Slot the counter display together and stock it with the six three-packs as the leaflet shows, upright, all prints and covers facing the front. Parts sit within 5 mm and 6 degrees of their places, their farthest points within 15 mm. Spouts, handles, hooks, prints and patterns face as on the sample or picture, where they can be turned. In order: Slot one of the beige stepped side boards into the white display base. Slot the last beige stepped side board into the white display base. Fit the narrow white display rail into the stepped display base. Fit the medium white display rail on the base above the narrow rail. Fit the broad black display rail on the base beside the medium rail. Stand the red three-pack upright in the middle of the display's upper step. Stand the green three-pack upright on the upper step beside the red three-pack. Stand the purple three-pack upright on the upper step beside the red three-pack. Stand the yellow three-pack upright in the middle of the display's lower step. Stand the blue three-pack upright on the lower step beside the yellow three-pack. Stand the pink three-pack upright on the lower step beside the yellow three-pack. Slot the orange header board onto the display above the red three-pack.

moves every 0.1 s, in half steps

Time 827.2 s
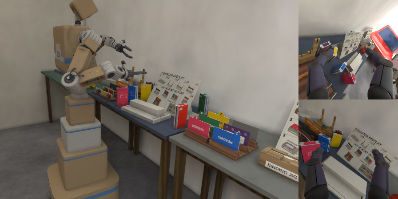C516 R482557603540520589588465468126t500426646i500574647e403557526 L463529709586538466499434425081t500552646i500455647e365533754

L499498538475488513500t500492500i500511500
L500498531480490510500t500492500i500512500
L499500525486492507500t500492500i500512500
L498498514491494504500t500492500i500512500
Lt500492500i500511500
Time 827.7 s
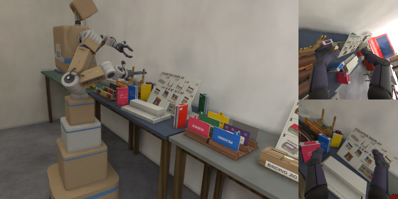C516 R482557603540520589588465468126t500426646i500574647e403557526 L464530716586539466510424436052t500540646i500471647e362532755

Lt500489500i500506500
Lt500488500i500505500
L497498499t500487500
Lt500496499i500509498
Lt500487496i500522492
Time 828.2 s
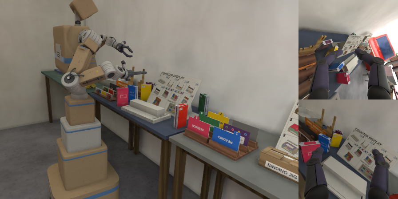C516 R482557603540520589588465468126t500426646i500574647e403557526 L464530716586539467510424435029t500526646i500480646e362532755

L495496498t500497500i500499500
hold
hold
hold
hold
B500500499
